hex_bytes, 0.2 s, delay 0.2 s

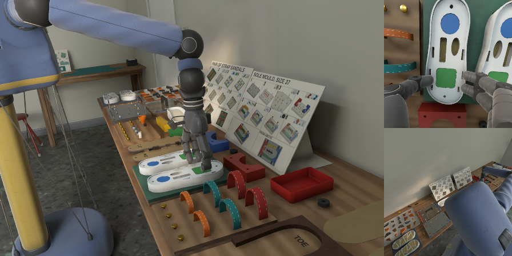R -18 431 945, 0 100 -1, -35 1 94, 60, tips 0 -43 168, 15 40 169, -15 40 168. Base. Camera 474, -3 32 95, 100 9 0

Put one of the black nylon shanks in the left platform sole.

74EA3A7D08087F27C09A8800800800800800800800800800800800800
